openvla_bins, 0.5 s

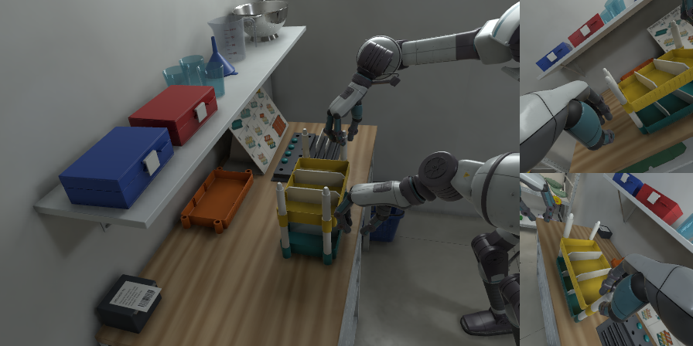R 268 -112 1254, 11 82 56, -92 30 -25, 14, tips 21 40 153, 34 73 154, 9 76 154. L 239 132 977, -16 77 61, 94 30 -13, 21, tips 21 -38 153, 33 -78 154, 9 -79 155. Base. Camera 883, -12 -82 -55

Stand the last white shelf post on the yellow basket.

124 104 112 128 128 128 50 128 127 128 127 130 128 128 129 128 96 43 139 126 129 130 45 128 128 128 128 128 128 128 128 128 128 128 128
